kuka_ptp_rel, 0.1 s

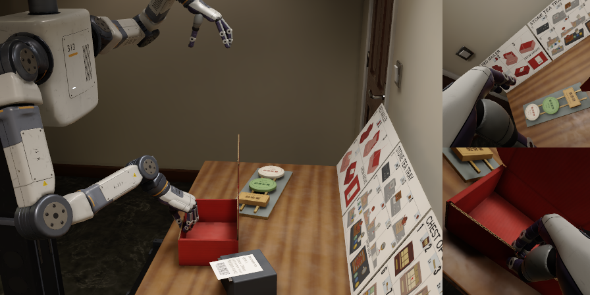R joints 14 20 -67 105 -8 -67 61, 378 31 60, -2 11 -99, 97 24 0, 0, tips 16 41 124, 21 53 125, 4 52 124, -12 51 122, -27 50 109. L joints 41 81 -3 131 84 -96 41, 406 353 530, 0 0 -100, -100 0 0, 96, tips 15 12 123, 21 -106 124, 4 -106 125, -13 -107 122, -28 -104 102. Torso joints 892. Base. Camera 721 -1237 786, -17 92 -35, 99 17 -2

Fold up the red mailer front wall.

R: PTP_REL {A1 -0.03, A2 0.03, A3 -0.02, A4 0.07, A5 -0.06, A6 -0.03, A7 0.03}
R: GRIP(0.4)
L: PTP_REL {A1 -0.17, A2 0.12, A3 0.19, A4 0.08, A5 0.10, A6 0.07, A7 0.05}
